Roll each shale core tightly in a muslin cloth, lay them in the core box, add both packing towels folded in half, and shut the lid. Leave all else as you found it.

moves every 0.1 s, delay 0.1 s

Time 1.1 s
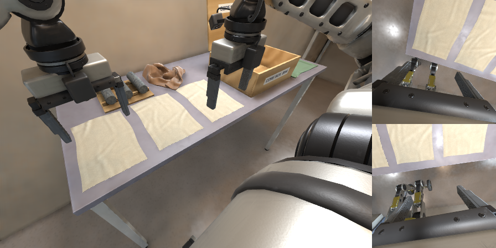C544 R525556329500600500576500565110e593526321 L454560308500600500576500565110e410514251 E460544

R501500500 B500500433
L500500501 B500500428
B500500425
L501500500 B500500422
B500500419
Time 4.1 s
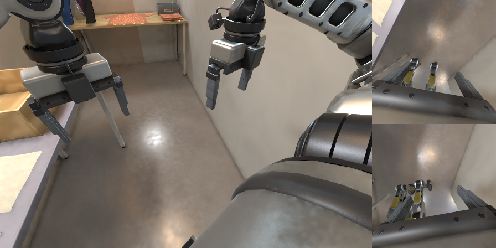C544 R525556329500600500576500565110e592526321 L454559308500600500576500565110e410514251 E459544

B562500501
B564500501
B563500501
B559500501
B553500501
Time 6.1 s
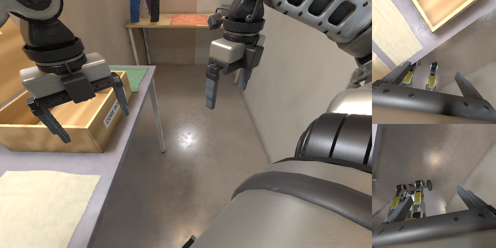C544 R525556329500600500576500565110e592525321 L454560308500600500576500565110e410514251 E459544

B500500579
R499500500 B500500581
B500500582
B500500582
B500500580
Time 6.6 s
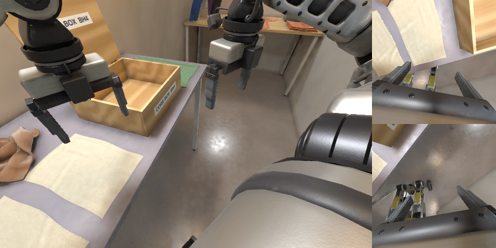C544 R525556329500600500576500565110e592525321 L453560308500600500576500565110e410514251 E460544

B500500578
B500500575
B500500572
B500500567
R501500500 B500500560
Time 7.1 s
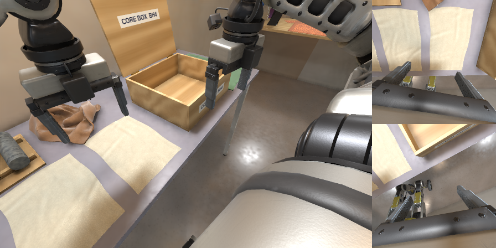C544 R525556329500600500576500565110e592525321 L453560308500600500576500565110e410514251 E460544

B500500553
B500500546
L501500501 B500500538
B500500529
R501500500 B500500520
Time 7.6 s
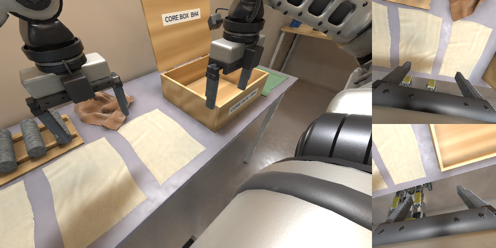C544 R525556329500600500576500565110e592525321 L454560308500600500576500565110e410514251 E460544

B500500512
R501500500 L501500500
hold
hold
hold
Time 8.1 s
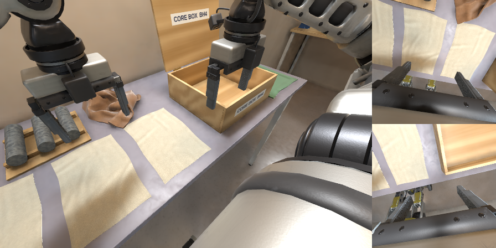C544 R525556329500600500576500565110e592526321 L454560308500600500576500565110e410514251 E460544

hold
E507501
E529503
E561506
E594510
E614512
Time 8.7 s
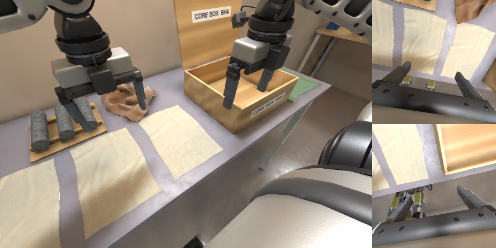C546 R545556322500600500588500548110e609525300 L471559316500600500587500548110e417513269 E471546

E617512
E601510
E568507
hold
hold
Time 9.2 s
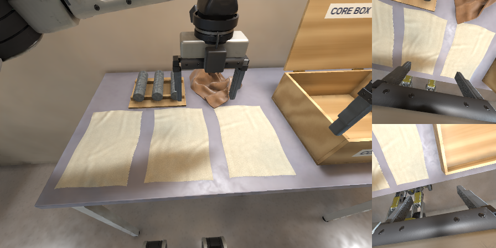C548 R582555292500600500600500503110e629524243 L513558320500600500600500504110e444512303 E498549

hold
hold
hold
hold
L494500507501500500500
L487500515502500500492
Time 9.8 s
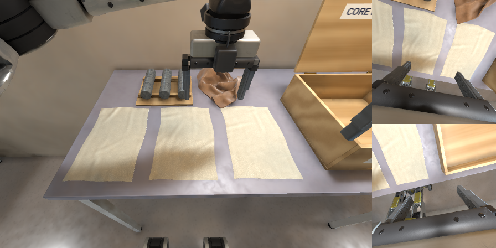C549 R584555290500600500600500500110e629524240 L515558321500600501600500501110e445512305 E500549

L479501524504500500500
L473501531505500500490
L469502536506500500500
L466504540507500500493
L467505540507500500500
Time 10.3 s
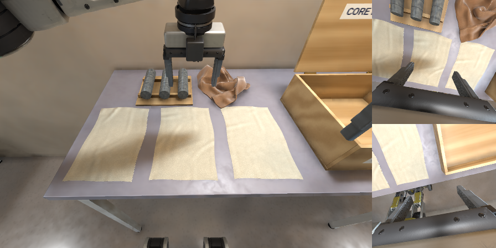C549 R584555290500600500600500500110e629524240 L500559338500599510600500501089e434514305 E500549

L469505539507499500493e482501497
L472506537507499501500
L475506535508500501493
L478508533508500500500
L481509532507500500493
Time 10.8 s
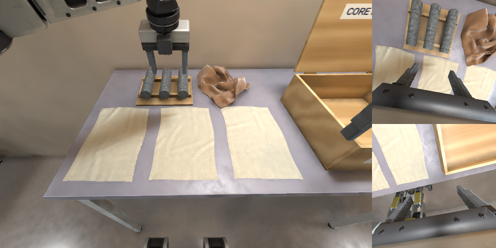C549 R584555290500600500600500500110e629524240 L487562356500598522600500501075e428516304 E500549

L484510530507500500500
L487511528507500500493
L491512526508499500500
L494514525508499500497
L498518523507500500500e504509502
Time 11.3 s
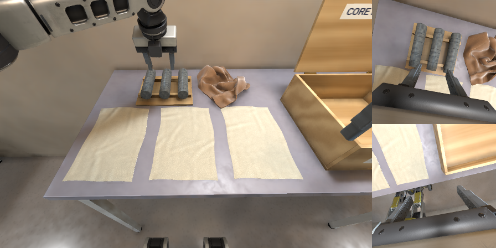C549 R584555290500600500600500500110e629524240 L479568371499594535600500502058e426520304 E500549

L499524521507500500500e504511502
L500528518507500500500e505513503
L500530514506500500500
L500525510504500500500
L500518506503500500497
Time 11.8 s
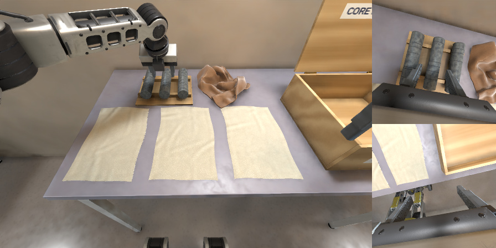C549 R584555290500600500600500500110e629524240 L479583382499589545600500502058e428528305 E500549

L500509503502500500497
hold
hold
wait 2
L500503502
L500508505
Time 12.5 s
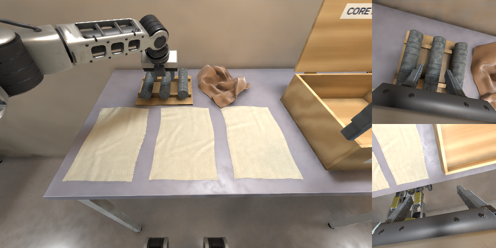C549 R584555290500600500600500500110e629524240 L479585382499588547600500502055e429530306 E500549

L500512507
L500514507
L500515508
L500514508
L500512507
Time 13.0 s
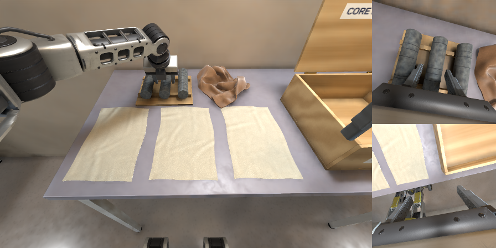C549 R584555290500600500600500500110e629524240 L479592386499588547600500502055e433534306 E500549

L500509505
L500506503
hold
hold
hold
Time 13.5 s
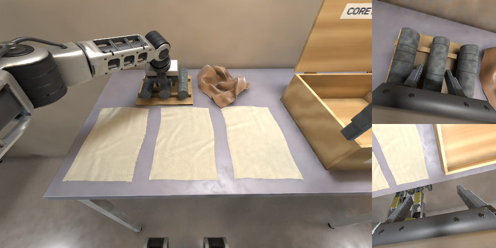C549 R584555290500600500600500500110e629524240 L479596388499588547600500502055e435536306 E500549

L500499500500500500488
hold
hold
hold
L499500500500500500487
hold
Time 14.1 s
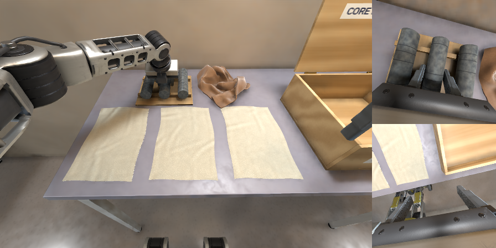C549 R584555290500600500600500500110e629524240 L479595388499588547600500502041e435536306 E500549

hold
hold
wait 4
L499497500
L500493499
L501485499
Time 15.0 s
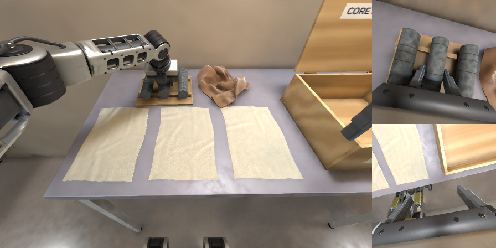C549 R584555290500600500600500500110e629524240 L478595388499589546600500502041e434536306 E500549

L502477497501501500500
L503468489501505500500e485481499
L504465482500509500500e479478496
L505473477500513500500e475484494
L506486475500515500500e475493493
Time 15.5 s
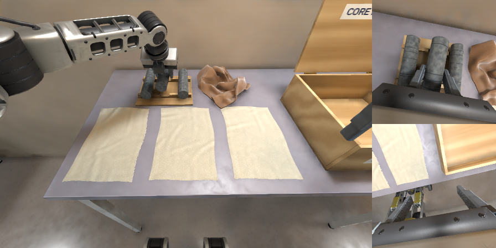C549 R584555290500600500600500500110e629524240 L480582383503588547600500493041e429529306 E500549

L507494476500515500500e478497493
L507498477500515500500e482499494
L507498479500515500500e484499494
L506499480499515500500e487499495
L507498481500515500500
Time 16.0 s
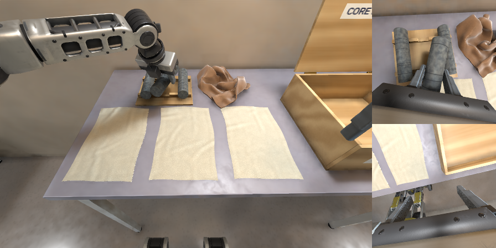C549 R584554290500600500600500500110e629524240 L483580369517588543593500462041e416527302 E500549

L507498481500515500500
L506499481500515500500
L506498482500515499500
L506498482500515500500
L507498481500515500500
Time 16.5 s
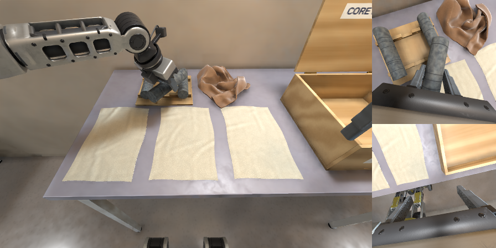C549 R584555290500600500600500500110e629524240 L487580359529588537578500438041e411528299 E500549

L507499480500515500500
L507499479500515500500
L506498478500515500500
L507499477500515500500
L508501474500515500500e495500497
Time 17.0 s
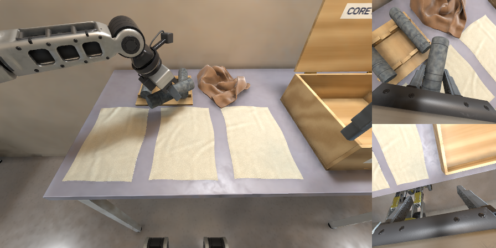C549 R584555290500600500600500500110e629524240 L491580348538588527557500418041e407530297 E500549

L510503471500515500500e495500497
L511504468500515500500e496502498
L511507467499514500500e496504498
L510508468499514500500e498504499
L510510469500515500500
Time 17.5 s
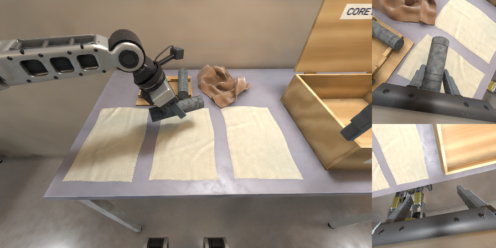C549 R584555290500600500600500500110e629524240 L496584331544588515533500406041e405531296 E500549

L509510473500515500500
L507512477500515500500
L505513482500514500500
L503513488500512500500
L501514493500509500500
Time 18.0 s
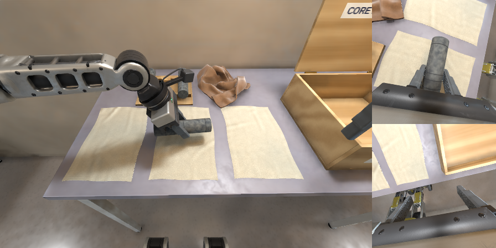C549 R584554290500600500600500500110e629524240 L500590321546588504509500400041e406535296 E500549

L500515496500506500500
L499512498500504500500
L499507499
L500503500500501499500
hold
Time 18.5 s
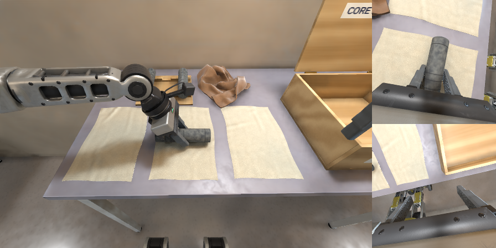C549 R584554290500600500600500500110e629524240 L500597319547588500500500400041e406539296 E500549

L500498500500500500500
L500498500
hold
L499500500
hold
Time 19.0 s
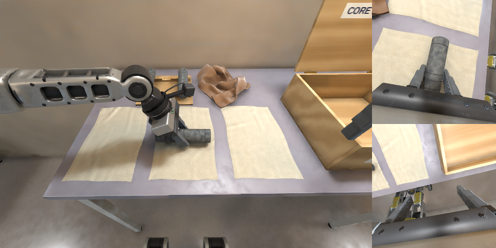C549 R584554290500600500600500500110e629524240 L500597319547588500500500400041e406539296 E500549

L500500500
L500500500
L500501500
L499501500
L500501500
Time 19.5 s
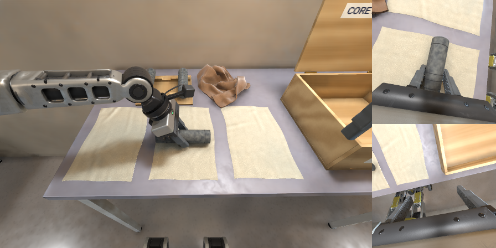C549 R584554290500600500600500500110e629524240 L500598319547588500500500400041e406540296 E500549

hold
L500500499
L500501499
L500501500
L500500500
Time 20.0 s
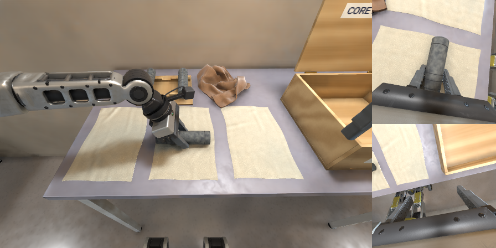C549 R584554290500600500600500500110e629524240 L500599319547588500500500400041e407540296 E500549

L499500500
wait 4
L500499500
hold
hold
hold
L500500500500500500510
hold
L500500500500500500515
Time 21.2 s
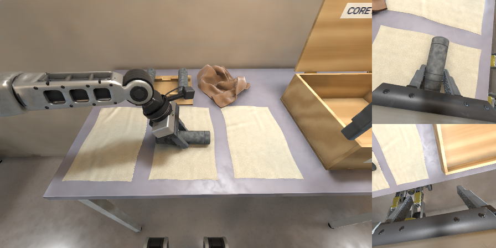C549 R584554290500600500600500500110e629524240 L500599319547588500500500400051e407540296 E500549

hold
hold
hold
hold
hold
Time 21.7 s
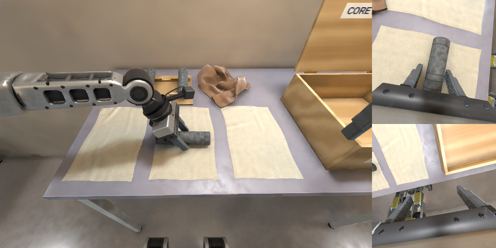C549 R584554290500600500600500500110e629524240 L500599319547588500500500400056e407540296 E500549

hold
L499495500
L499489499
L498482500
L496477500
